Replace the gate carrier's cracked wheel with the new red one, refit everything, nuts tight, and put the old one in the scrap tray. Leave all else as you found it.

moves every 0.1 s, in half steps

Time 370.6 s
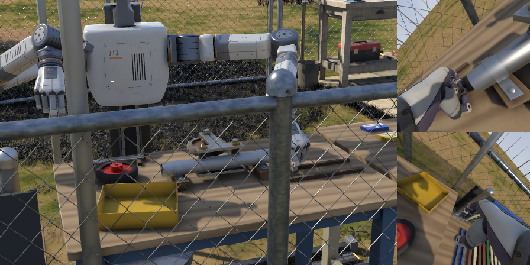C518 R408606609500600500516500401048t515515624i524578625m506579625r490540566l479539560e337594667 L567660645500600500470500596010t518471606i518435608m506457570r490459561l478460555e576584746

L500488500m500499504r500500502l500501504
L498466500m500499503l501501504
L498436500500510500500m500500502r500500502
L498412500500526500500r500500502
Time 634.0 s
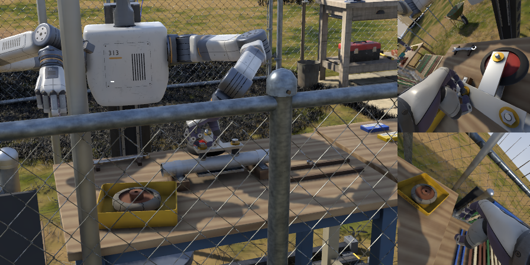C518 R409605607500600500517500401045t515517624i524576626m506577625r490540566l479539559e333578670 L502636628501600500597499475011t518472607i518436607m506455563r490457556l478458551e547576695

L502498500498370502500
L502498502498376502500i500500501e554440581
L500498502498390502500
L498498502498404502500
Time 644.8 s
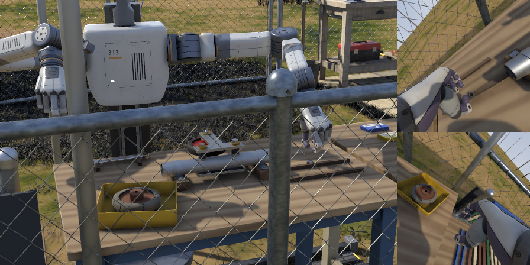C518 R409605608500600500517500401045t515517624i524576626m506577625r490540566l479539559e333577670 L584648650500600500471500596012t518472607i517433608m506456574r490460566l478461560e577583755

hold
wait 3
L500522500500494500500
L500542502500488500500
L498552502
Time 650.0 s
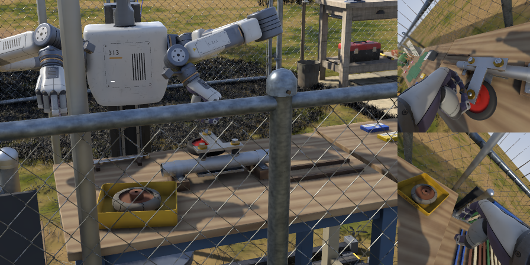C518 R409605607500600500517500401045t515517624i524576626m506577625r490540566l479539559e333578670 L506628661500600500408500540004t518466605i519440608m507455562r490458556l478458551e554560707

hold
Lt502492497i502510494r500499500
hold
hold
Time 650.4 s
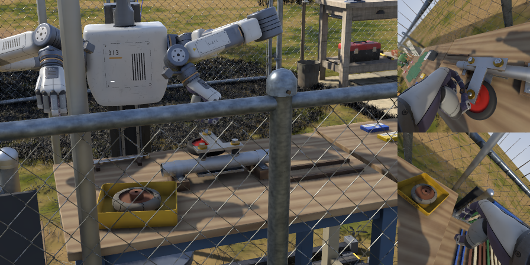C518 R409605608500600500517500401045t515517624i524576626m506577625r490540566l479539559e333578670 L506628661500600500408500540004t518467606i520440607m507455562r490457556l478458551e554560708

L500516500
L500532500
L500536500
L500526498
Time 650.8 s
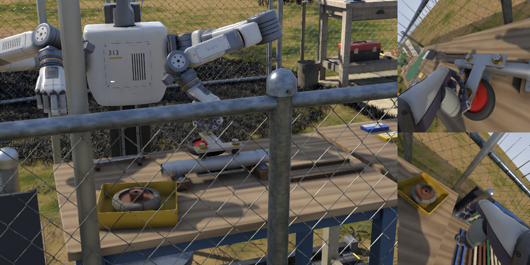C518 R409605607500600500517500401045t515517624i524576626m506577625r490540566l479539559e333578670 L506633661500600500408500540004t519467606i520440607m507455562r490457556l478458551e554563706

L500520500
L500514500
L500510500
hold
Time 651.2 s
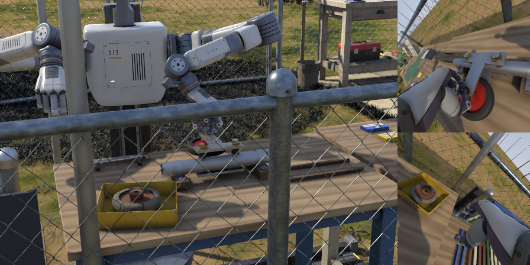C518 R409605608500600500517500401045t515517624i524576626m506577625r490540566l479539559e333578670 L506635661500600500408500540004t519467606i520441607m507455562r490457556l478458551e554564706

hold
hold
L500502500500508500500
L500502500500518500500
L500502500500534500500
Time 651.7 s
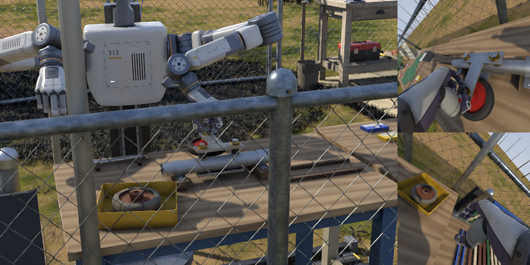C518 R409605608500600500517500401045t515517624i524576626m506577625r490540566l479539559e333578670 L506635661500600500411500546004t519467606i520441607m507455562r490457556l478458551e555564706

L500502498500552500500e528500537
L502504498502580500500
L502504498502606500500
L502502498500620500500i500509496e570530615
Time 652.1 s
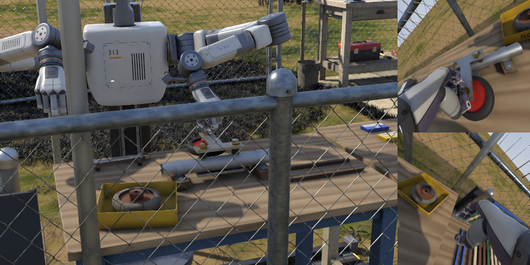C518 R409605608500600500517500401045t515517624i524576626m506577625r490540566l479539559e333578670 L506636661500600501440499580004t519467606i520441607m507455562r490457556l478458551e563566718

L500502498498620500500
L500502498498612500500
L500504498500604500500
L500504500500596500500e519516555
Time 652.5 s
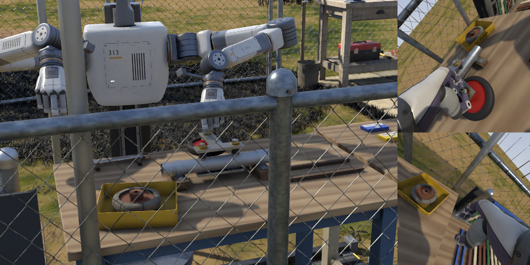C518 R409605608500600500517500401045t515517624i524576626m506577625r490540566l479539559e333578670 L506636660501600501518499598004t519467606i518441607m507455562r490457556l478458551e572572736

L500504500500590502500
L500502500500588502500
L500502498498584502500e504520502
L498502498498586502500e501532484
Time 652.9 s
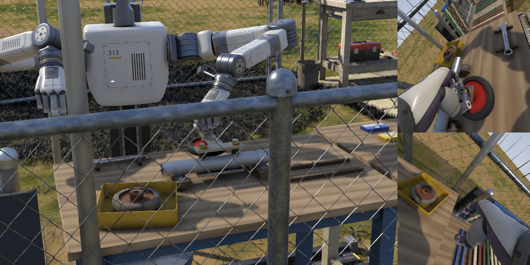C518 R409605608500600500517500401045t515517624i524576626m506577625r490540566l479539559e333578670 L506636660501600500568500573004t519467606i518441607m507455562r490457556l478458551e574574740

L498502500500588502500e499542470
L498502500500598500500
L498504500500610500500
L498502500500622500500
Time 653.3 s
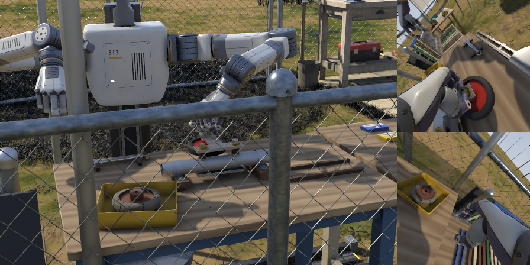C518 R409605608500600500517500401045t515517624i524576626m506577625r490540566l479539559e333577670 L506636660501600500599499516004t519467606i518441607m507455562r490457556l478458551e572580732

L498502500500628502500
L498502500502628502500
L498502502502628500500e443504401
L498502502502628500500e437490407
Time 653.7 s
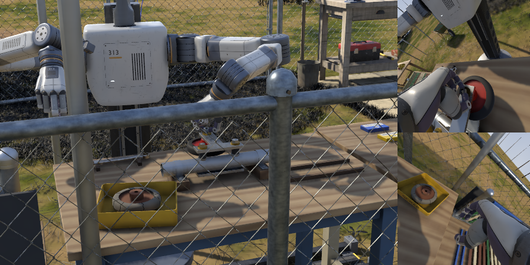C518 R409606608500600500517500401045t515517624i524576626m506577625r490540566l479539559e333577670 L505636660500600499578499438004t519467606i518441607m507455562r490457556l478458551e563582713

L500502502500626500500e436480417
L500502502500626500500
L500502502500628500500e439466439
L500502502502628498500e440440451
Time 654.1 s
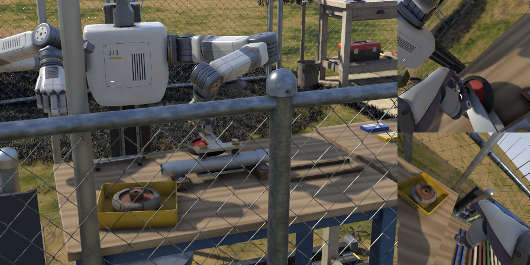C518 R409605608500600500517500401045t515517624i524576626m506577625r490540566l479539559e333578670 L505636660499600499518499402004t519467606i518441607m507455562r490457556l478458551e552579700

L500500502500626498500e444426465
L502500502500606498500e457434480
L502496500502564500500
L502494500
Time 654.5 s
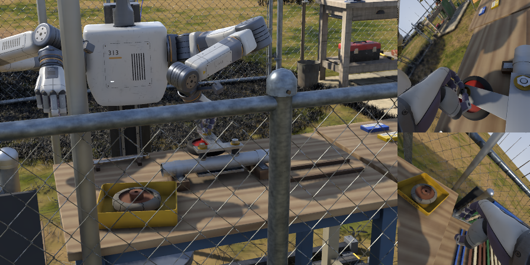C518 R409605608500600500517500401045t515517624i524576626m506577625r490540566l479539559e333578670 L505635661500600500451500413004t520467606i518440607m507455562r490457556l478458551e544567695

hold
hold
Lt500491495
hold
L500498500t499492496i501507496
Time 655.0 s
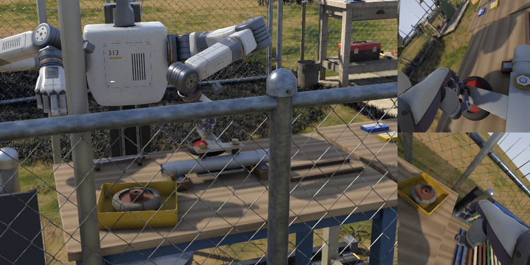C518 R409605607500600500517500401045t515517624i524576626m506577625r490540566l479539559e333578670 L505635661500600500451500413004t519467606i518441607m507455562r490457556l478458551e544566695

L500500500500494500500t500497499i501503499
L498502500500484500500t500501500i500499500
L498502500500446500500t501504501i500497500e508504506
L498502498500404500500t500504500i499496499
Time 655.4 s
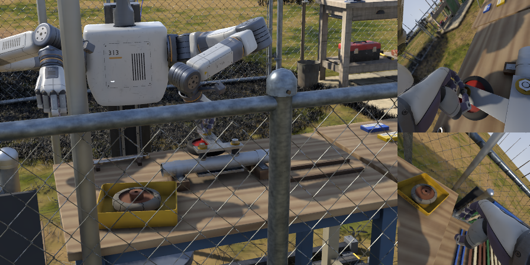C518 R409605608500600500517500401045t515517624i524576626m506577625r490540566l479539559e333578670 L505635661500600500457500410006t519468607i518439608m507455562r490457556l478458551e544567695

L502502496500374500500e540512532
L502502496500364500500
L502500498500362500500e561508561
L502500500500366500500m500500502r500501501l500501501
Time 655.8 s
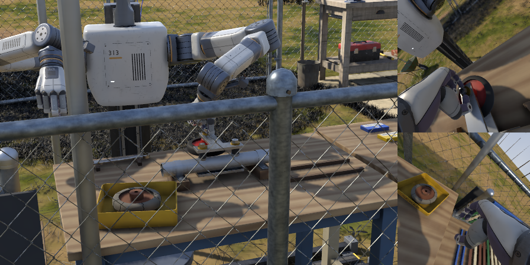C518 R409606607500600500517500401045t515517624i524576626m506577625r490540566l479539559e333578670 L505636660501600500546500411011t519472607i518436607m507455562r490457556l478458551e553570703

L502498500500366500500i500500501m500501506r500500503e568500589
L502500500498366502500t499500500m500501508r500502506l501502505
L504500500498364502500m500501507r500501504l500501504
L504500500498366500500i500499500m500500506r500502506l501502506
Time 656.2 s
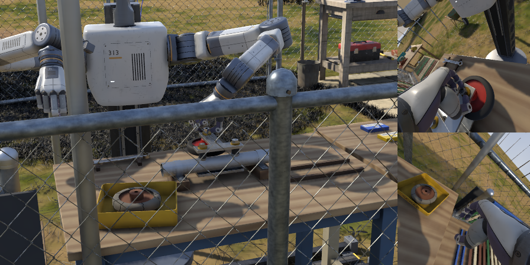C518 R409605607500600500517500401045t515517624i524576626m506577625r490540566l479539559e333578670 L505636660501600500598499480011t518472607i518436608m507457570r490459561l479460555e566570720

L502498500498378500500r500501505l500501504
L500498502498394502500r500501503l501501504
L500500502498406502500r500500502
L500500502498416500500m500500501e506474544
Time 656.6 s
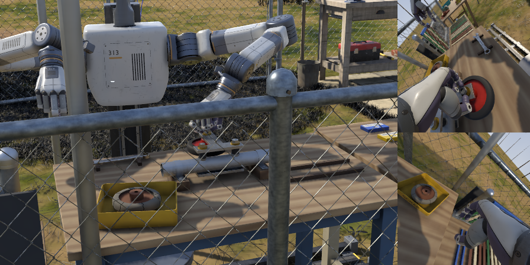C518 R409605608500600500517500401045t515517624i524576626m506577625r490540566l479539559e333578670 L506636660500600500589500545011t518472607i518434608m507456574r490460565l479461559e572570736

L500500502500424500500
L498500502500426500500e503494518
L500500502500424500500e506522508
L500502502500418500500e508540496
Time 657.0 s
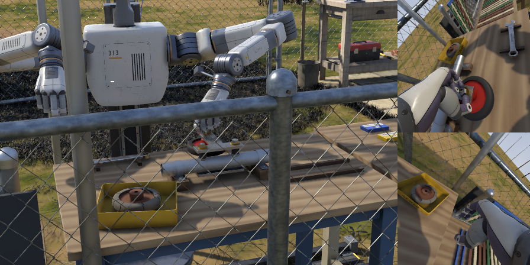C518 R409605608500600500517500401045t515517624i524576626m506577625r490540566l479539559e333578670 L506636660500600500556500583011t518472607i518434608m507457574r490460566l479461560e573568740

L502500500500414500500e503538478
L502500500500408500500e496534458
L500498498500400500500
L500500500500390500500
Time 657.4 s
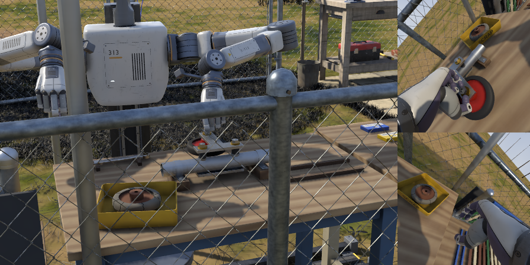C518 R409605608500600500517500401045t515517624i524576626m506577625r490540566l479539559e333577670 L506636661500600501502499600011t518472607i518434608m507457574r490460566l479461560e572574734

L498500500500378500500e440466381
L498500502500368498500
L498500502500364498500e416472374
L496500502502364498500e407454390
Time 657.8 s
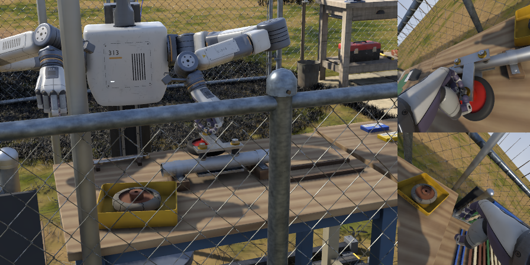C518 R409605608500600500517500401045t515517624i524576626m506577625r490540566l479539559e333578670 L506635661499600499429500570011t518472607i518434608m507457574r490460566l479461560e560569711

L496500500504364498500e404432413
L498498500504368498500e403420435
L498498502502408498500e434444463
L500498500500456498500
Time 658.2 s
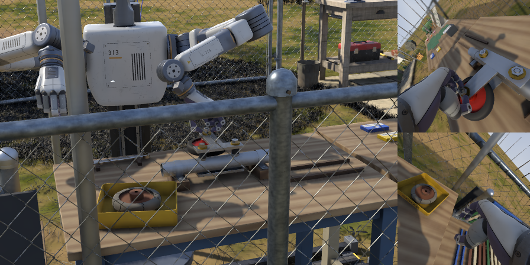C518 R409605607500600500517500401045t515517624i524576626m506577625r490540566l479539559e333577670 L505636661500600500401500486011t518472607i518434608m507457574r490460566l479461560e544557698

hold
L502500500
hold
Lt500495500i501505500
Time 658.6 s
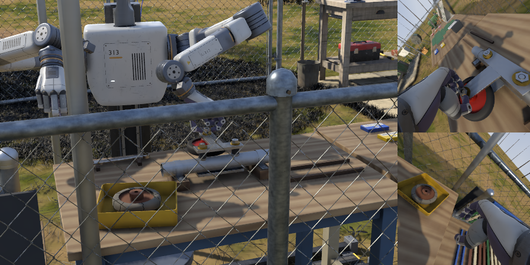C518 R409605608500600500517500401045t515517624i524576626m506577625r490540566l479539559e333577670 L506636661500600500402500482011t518472607i518434608m507457574r490460566l479461560e543556698

L500500500500504502500
L500500500500506502500i500505500
Lt499500500
L500500500500504500500t500500499i500502499m500500499
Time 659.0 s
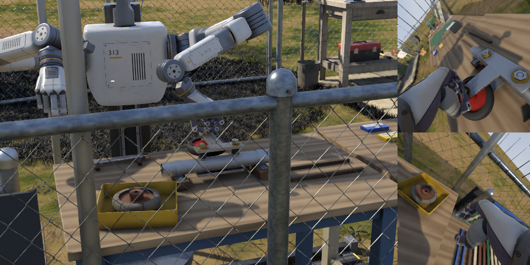C518 R409605608500600500517500401045t515517624i524576626m506577625r490540566l479539559e333577670 L505635661500600500401499484006t518468607i518439608m507457574r490460566l479461560e543556698

L500500500500508500500t500497497i501504497m500500497r500500497l500500498
L502500500500534500500t501494496i501506496
L502500500500578500500i501506497m500500497l501500497e528488533
L504500500500614500500t500494498i501507498m500500497r500500497l501499497
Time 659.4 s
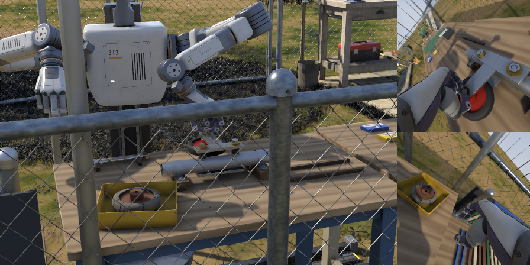C518 R409606607500600500517500401045t515517624i524576626m506577625r490540566l479539559e333578670 L506636661499600500400499507004t518467605i518440607m507456571r490460563l479461557e546556701

L504498500500632500500m500500497e570494581
L504500498500634500500m500500497r500500497l500500498
L502500498498634500500m500500497r499500497l500500498e588526614
L502500498498630500500m500500497l500500498
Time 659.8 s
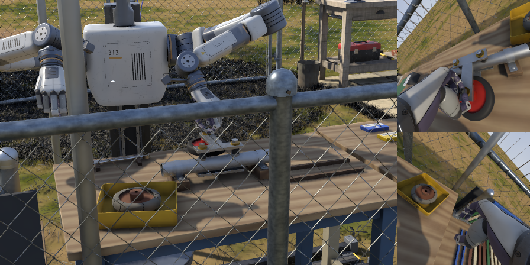C518 R409605608500600500517500401045t515517624i524576626m506577625r490540566l479539559e333578670 L506636661500600501433499574004t518467606i518440608m507456568r491460561l479461555e560557718

L502500498498620500500t500494497m500500497r500499497l500499498
L500500498500614500500e553540600
L500500498500598502500m500499498r500499498l500499498
L500500498500586502500
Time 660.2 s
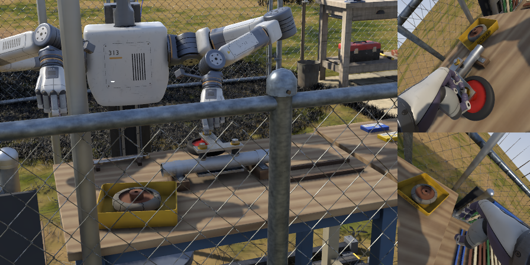C518 R409605608500600500517500401045t515517624i524576626m506577625r490540566l479539559e333578670 L506636660501600500506500600004t518467606i518440608m507456565r490459558l479460553e571564736

L500500498500578502500
L500500498500578502500i501507496m500499499r500499499l500499499e515534519
L500500498500578502500e512550503
L500500498500580502500e512560493
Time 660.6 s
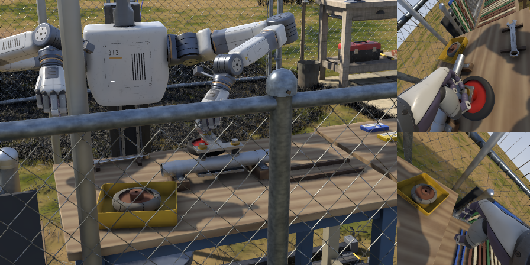C518 R409605607500600500517500401045t515517624i524576626m506577625r490540566l479539559e333578670 L506636660500600500560500580005t518467606i518440608m507455563r490458556l478458551e573571740

L500500498500582500500e503558474
L498500498500592500500e498562460
L498500500500602500500e487556439
L498500500500616500500
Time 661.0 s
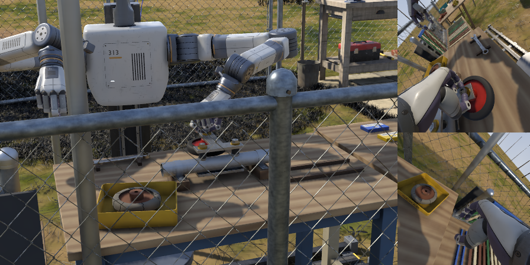C518 R409605608500600500517500401045t515517624i524576626m506577625r490540566l479539559e333577670 L506636660500600501594499533005t518467606i518440608m507455563r490458556l478458551e573582733

L498500500500628500500
L496500500498634502500e451504396
L498500502500636502500
L498500502500636500500e433486397
